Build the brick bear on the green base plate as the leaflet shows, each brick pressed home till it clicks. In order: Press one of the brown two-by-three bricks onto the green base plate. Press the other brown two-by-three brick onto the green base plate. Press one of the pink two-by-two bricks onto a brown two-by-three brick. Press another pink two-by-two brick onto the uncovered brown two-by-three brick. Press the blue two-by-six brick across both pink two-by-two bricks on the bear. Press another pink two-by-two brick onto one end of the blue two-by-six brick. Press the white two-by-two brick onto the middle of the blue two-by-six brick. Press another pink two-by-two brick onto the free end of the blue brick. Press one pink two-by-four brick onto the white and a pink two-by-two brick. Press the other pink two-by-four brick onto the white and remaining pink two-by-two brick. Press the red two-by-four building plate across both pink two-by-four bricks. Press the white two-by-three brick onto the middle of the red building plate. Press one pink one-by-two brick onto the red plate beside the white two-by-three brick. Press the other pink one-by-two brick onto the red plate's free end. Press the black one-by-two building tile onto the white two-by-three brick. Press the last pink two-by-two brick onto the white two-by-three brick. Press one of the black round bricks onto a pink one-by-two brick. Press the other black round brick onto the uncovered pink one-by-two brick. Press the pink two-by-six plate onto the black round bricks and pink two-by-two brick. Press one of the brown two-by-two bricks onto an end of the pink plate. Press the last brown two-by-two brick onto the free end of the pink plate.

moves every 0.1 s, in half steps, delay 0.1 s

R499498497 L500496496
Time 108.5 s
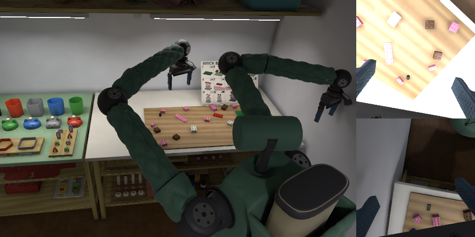C535 R695693540500600500416500445110e573636561 L514687591500600500416500445110e447649485

B499501504
B497504515
B494507530
L494496493 B492510544
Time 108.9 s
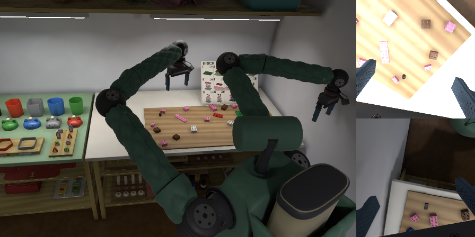C535 R691694543500600499418500443110e570636560 L509687588499600499418499443110e445649481

R497492492 B489513556
B487515564
B485516571
B485516572
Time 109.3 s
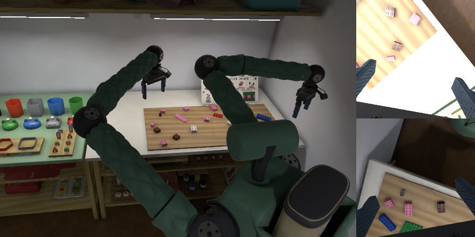C535 R665693550500600500429500429110e545636548 L477687563500600500429500430110e434649450

B486517572
B487516569
B488514560
B490512550
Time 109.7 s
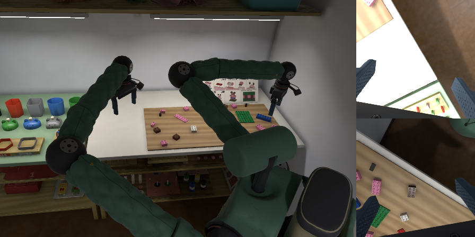C535 R633693553500600500445500416110e516636527 L447687527500600500445500416110e428649409

B493509536
B496505521
B498502508
B500500502
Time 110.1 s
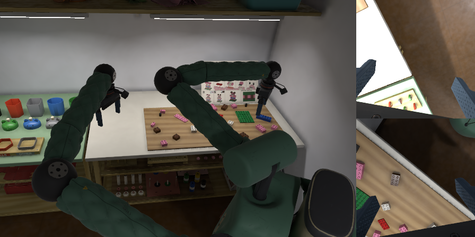C535 R618693552500600500453500412110e502636513 L436687509500600500453500412110e428649385

B500500502
B499501504
B499501505
B499501506
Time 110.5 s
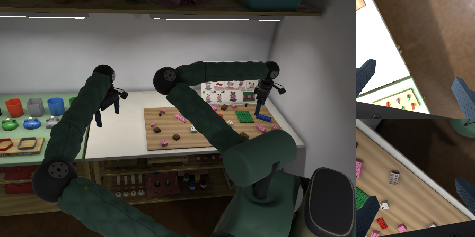C535 R617693553500600500454500411110e501636511 L435687508500600499454499411110e428649383

B498502508
B498502510
B498502511
B498503512
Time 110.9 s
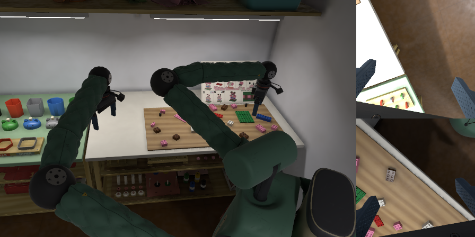C535 R613693552500600500456500410110e498636508 L432687503500600499456499410110e429649378

B497504513
B497504514
B497504516
B497504516
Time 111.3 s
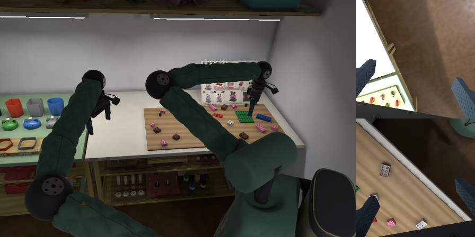C535 R607693551500600500460500408110e494636503 L428687494500600499460500408110e430649370

B497504516
B497504517
B497504518
B497504518
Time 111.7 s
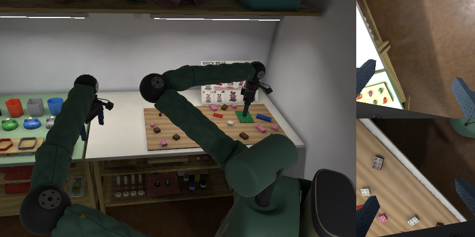C535 R599693550500600500465500406110e489636496 L423687484500600499465499406110e431649360

B496504518
B496504518
B497504518
B497504517
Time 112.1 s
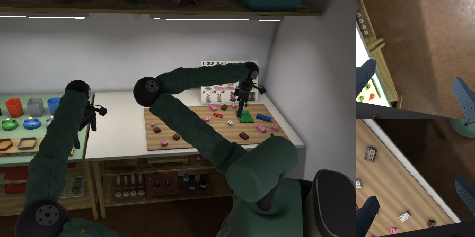C535 R591693548500600500470500405110e484636488 L419687472500600500470500405110e434649349

B497504517
B497504516
B497504516
B497504515
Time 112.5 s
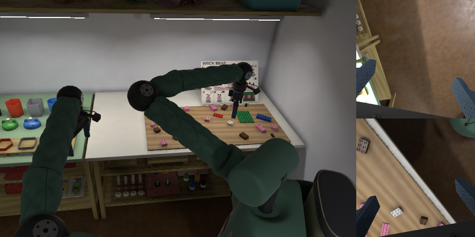C535 R583693546500600500475500403110e480636480 L415687462500600499475500403110e436649339

B497503514
B497503512
B498503512
B498502510
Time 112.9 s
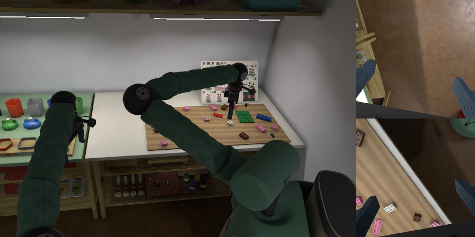C535 R578693544500600500479500402110e476636474 L413687453500600499478500402110e439649331

B498502509
B499502508
B499502506
B499501504
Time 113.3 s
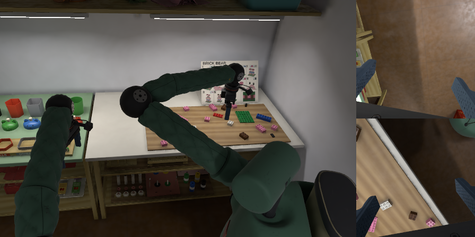C535 R574693542500600500481500402110e474636469 L412687447500600499481500402110e441649326

B499501503
hold
hold
hold
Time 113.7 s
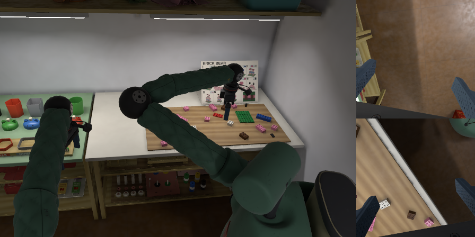C535 R573693542500600500482500402110e474636468 L411687445500600499482499402110e442649324

hold
hold
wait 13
R504504510500502500460 L489498491
R508510529500502500460 L474498483
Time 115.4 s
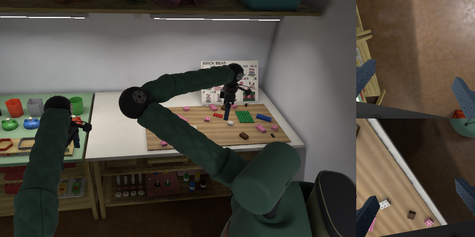C535 R573693542500600500482500402110e474636468 L411687445500600499482499402110e442649324

R513520553500504500460 L462498476
R517528571502506501481 L453498472
R520536584502508501500 L448496468
R521538588500508500500 L448498468e494514500
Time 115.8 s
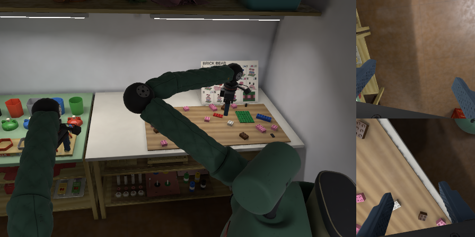C535 R575699555500600500478500402066e476637479 L402687441500600500482500402110e441651322

R521538593500508500500 L447496466e496512500
R521538593502508501500 L447496466e494514504
R522538591502508501500 L450498469
R521538593502508501500 L453498472
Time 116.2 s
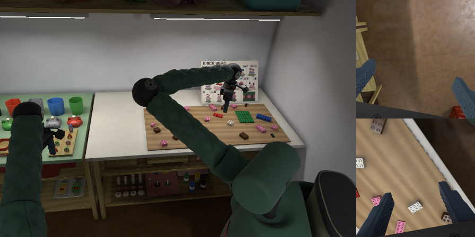C535 R579708575500600499472499404066e481642497 L390687434500600499482500402110e441652319

R521540593502508501500 L467498480
R522540591502508501500 L478496485
R521542593502508501500 L491496490
R522540591503508499500
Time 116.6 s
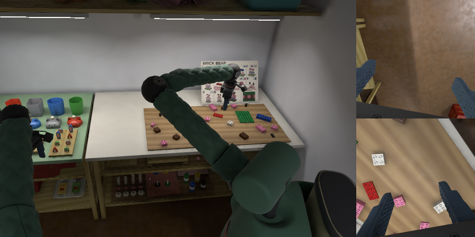C535 R584717595500600499466499406066e489648514 L383687430500600499482500402110e440654319

R520540590503508499500
R520540590502508501500
R519540592502508501500
R521542593502508501500
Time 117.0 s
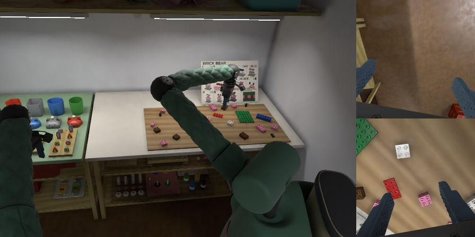C535 R588727615500600499461499408066e497655529 L383687430500600499482499402110e440654318

R519544592502508501500
R522544591502508501500e548542558
R520544590502508501500e549542554
R519546587502508501500e552544553
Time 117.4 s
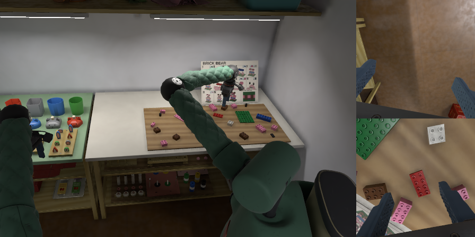C535 R592737635500600499455499411066e508663542 L383687430500600499482499402110e440654318

R518548585503508499500
R519548581503508499500
R515542564502506501500
R512538550502504501500
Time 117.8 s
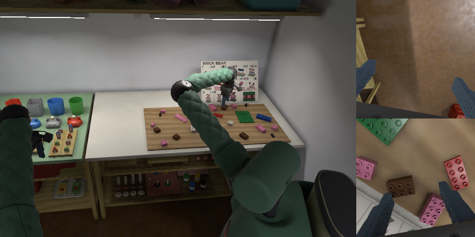C535 R595749653500600499450499413066e520672554 L383687430500600499482499402110e440654318

R506528528 L501496496
R503520510502502501500
R502508501
hold
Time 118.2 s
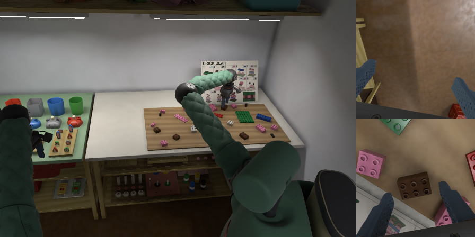C535 R596755659500600500449499414066e525677558 L383687430500600499482500402110e440654318

hold
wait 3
R501494496 L504494495
R501492496
hold
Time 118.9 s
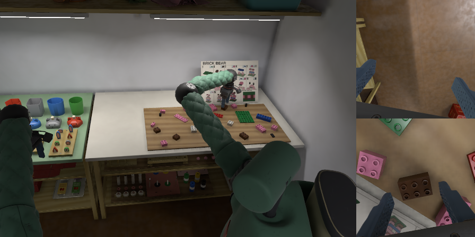C535 R596755659500600500449500414066e525678558 L383687430500600499482499402110e440654318

hold
hold
R503512497
R503524497
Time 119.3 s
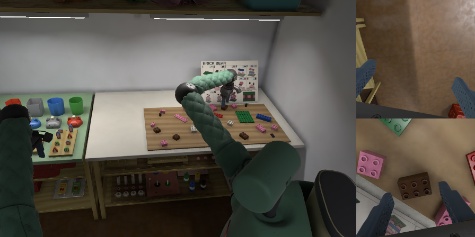C535 R596755659500600500449500414066e525677558 L383687430500600499482499402110e440654318

R503526497e502518505
R501520498e501512503
R501510496
hold
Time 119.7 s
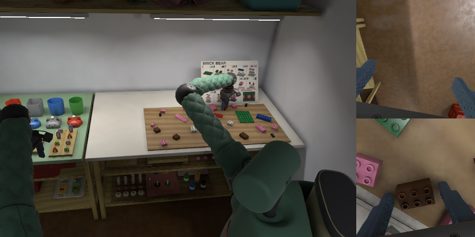C535 R597761659500600500449500414066e526679559 L383687430500600499482499402110e440653318

R501496498
R501496498500500500460
R501496498500500500460
R501496498500500500460
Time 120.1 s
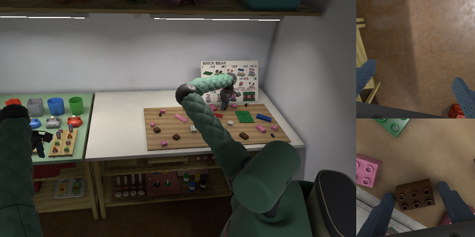C535 R597761659500600500449500414054e526679559 L383687430500600499482499402110e440653318

R501496498500500500460
R501496498500500500490
R503496499500500500490
R503496499502500501490
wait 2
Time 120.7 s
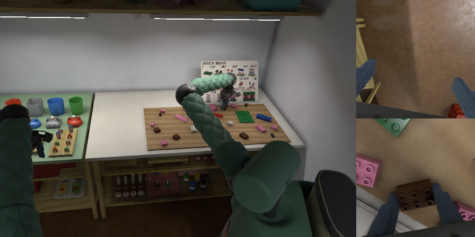C535 R597761659500600500449500414047e526679559 L383687430500600499482499402110e440653318

hold
hold
R501480496
R501464496
R505454493500506500500
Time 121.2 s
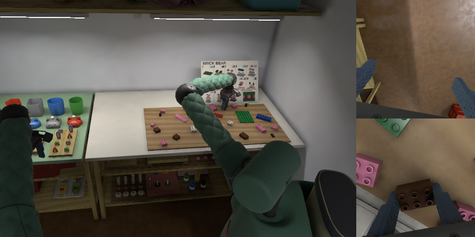C535 R597760659500600500449500414047e525679559 L383687430500600499482499402110e440653318

R512452487500512500500
R523458475500522500500
R534466464500530500500
R541474456498534499500e493498495
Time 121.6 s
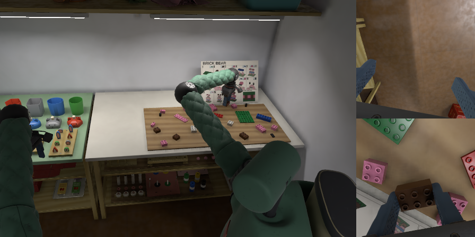C535 R599751656500600500441500419047e524676557 L383687430500600499482500402110e440653318

R543480453498536499500e495496496
R544484451500538500500
R543490453500536500500
R543494453500536500500
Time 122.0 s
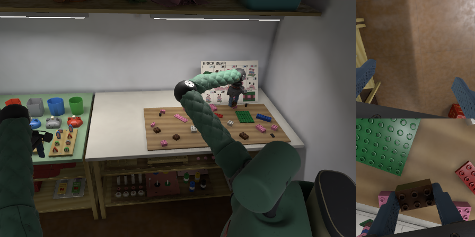C535 R608747646500600500421500438047e523673556 L383687430500600499482499402110e440654318

R546498450500536500500
R544502451500536500500
R545508451500536500500
R542514454500536500500
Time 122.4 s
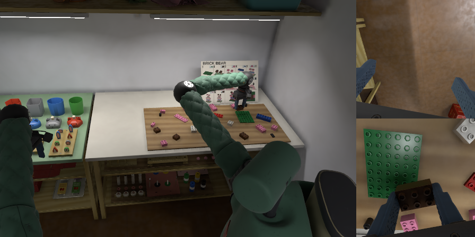C535 R617747636500600501408500462047e523674556 L383687430500600499482499402110e440654318

R539520457498534499500
R528526468498528499500
R519530480500522500500
R508526490500512500500
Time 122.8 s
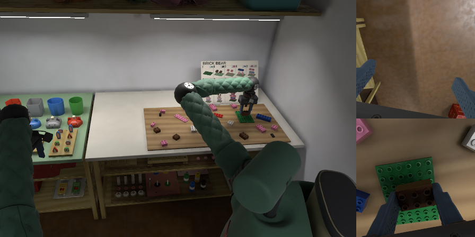C535 R625753628500600500401500487047e524678558 L383687430500600499482499402110e440654318

R502520494
R501510498
hold
hold
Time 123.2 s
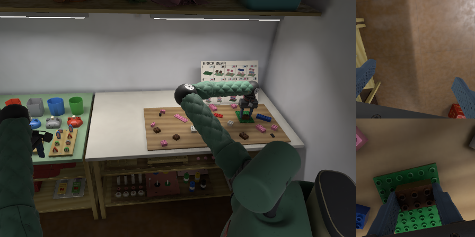C535 R626758627500600500400500491047e524679558 L383687430500600499482499402110e440654318

hold
R503498497501500503500
R506500496501498503500
R506502496
R503502497
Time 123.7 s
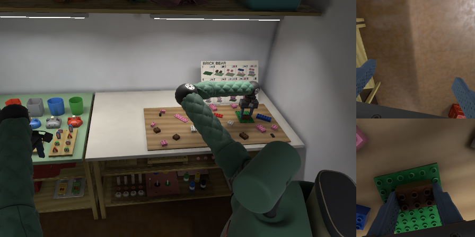C535 R626758627499600500401499490047e525679558 L383687430500600499482499402110e440654318

R501502498e498500499
R501502498
R501502498
hold
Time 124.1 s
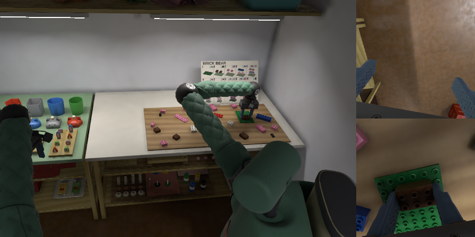C535 R626759627499600500401499490047e526678559 L383687430500600499482500402110e440654318

hold
R501498498
R501496498
R498494499
R498494499500498500500
R499496497
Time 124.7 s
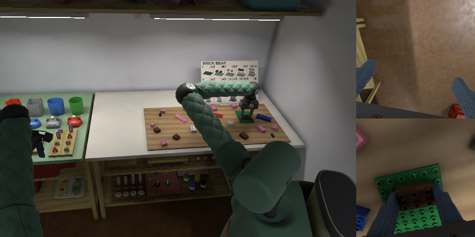C535 R626759627499600500401499490047e526678559 L383687430500600499482499402110e440654318

R501500496
R501502498
R503502499
hold
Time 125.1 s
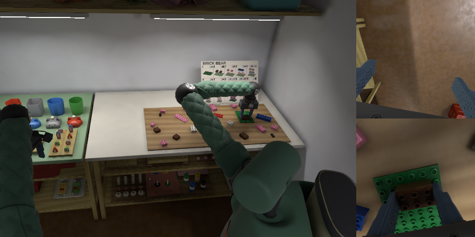C535 R626759627500600500401500489047e525678558 L383687430500600499482500402110e440654318

hold
R501498498
R501496498
R503494499
hold
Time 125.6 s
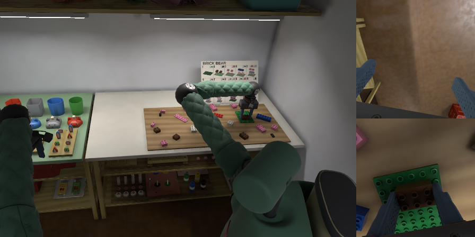C535 R626759627499600500401499489047e525678558 L383687430500600499482499402110e440654318

R503496497500502500500
R501500496
R501502498
R501502498
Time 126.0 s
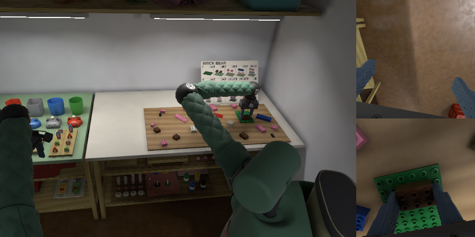C535 R626759627499600500401499490047e526679559 L383687430500600499482499402110e440654318

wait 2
R501506498
R501510498
R501514498
R501520498
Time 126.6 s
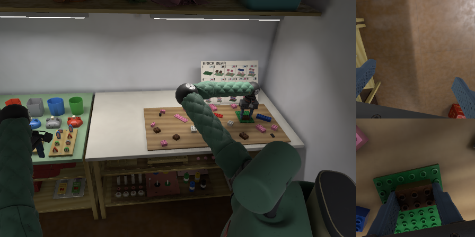C535 R626759627500600500401500490047e526679559 L383687430500600500482500402110e440654318

R501522498
R501522498
hold
hold
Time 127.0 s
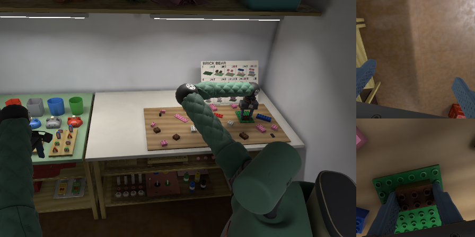C535 R626760627500600500401500490047e526679559 L383687430500600500482500402110e440653318

hold
R501510498
R501500498499500502510
R501496498499500502509
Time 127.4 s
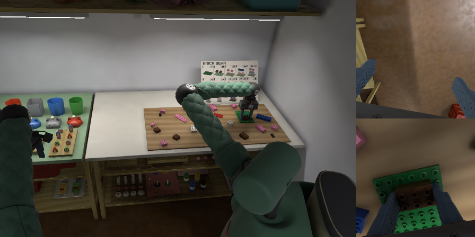C535 R626760627500600500401500490047e526680559 L383687430500600499482499402110e440654319

hold
hold
R502490494
R501478496
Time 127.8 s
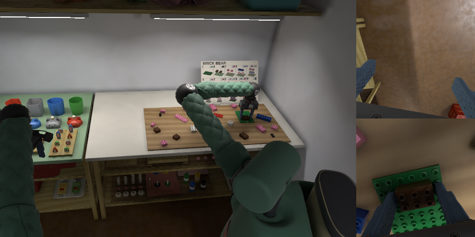C535 R626760627499600500401499490056e526679559 L383687430500600499482499402110e440654318

R500466496500502500510
R499462487500510500500
R497464475500520500500
R493468458500528500500
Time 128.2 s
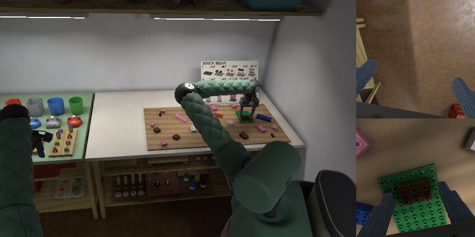C535 R626754625499600500400499495066e524678558 L383687430500600499482499402110e440654318

R489470446500536500500
R487476441500538500500
R490482440500538500500e462498476
R488486439500538500500e461496474
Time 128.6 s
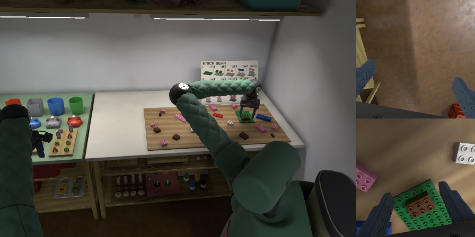C535 R623748614499600500402499521066e518676554 L383687430500600499482500402110e440654318

R489488437498538499500e461500474
R488492435498538499500e460512475
R487496436500538500500e462514476
R487500436500538500500
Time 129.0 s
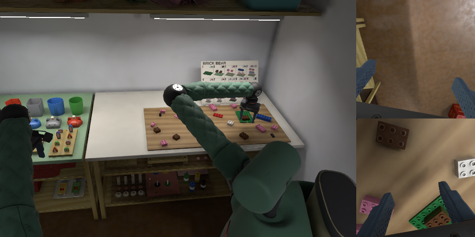C535 R620747601500600500412500548066e511675549 L383687430500600499482499402110e440653318

R487504436499538502500
R488508439499538502500
R490514444498536499500
R491520453498532499500
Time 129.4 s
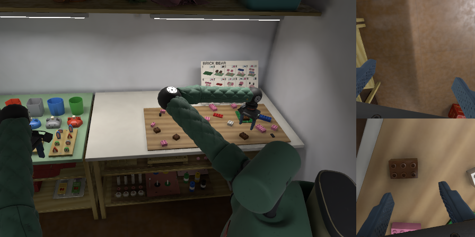C535 R617748588499600501429499571066e504677544 L383687430500600499482499402110e440653318

R495522465500524500500
R499522482500516500500
R501518492500508500500
R501508496500504500500
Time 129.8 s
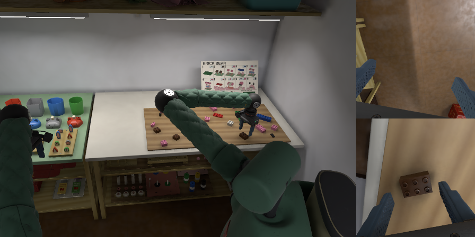C535 R616754582500600500442500581066e501679542 L383687430500600499482499402110e440653318

hold
hold
hold
R500512500500498500500
R500526500
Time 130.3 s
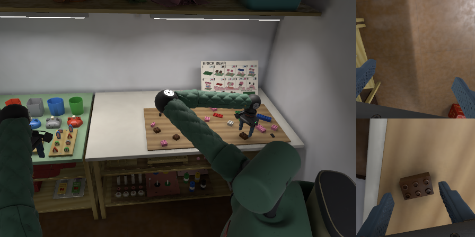C535 R616755582500600500443500582066e501680542 L383687430500600499482500402110e440653318

R500530500
R500524500
R501512498
hold
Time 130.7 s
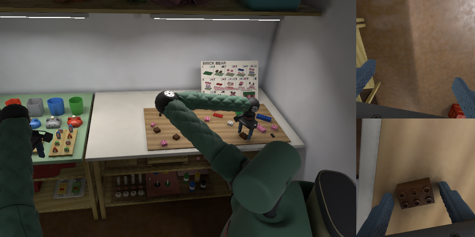C535 R616761582500600500442500581066e501682543 L383687430500600499482499402110e440653318

hold
R501496498500500500460
R501498498500500500460
R503498499500500500460
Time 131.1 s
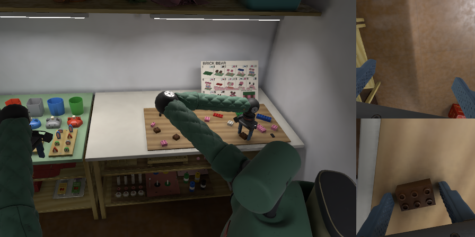C535 R616761582500600500442500581066e501682543 L383687430500600499482500402110e440653318

R503496499500500500460
R501496498500500500490
R501496498500500500490
R501498496500500500490
hold
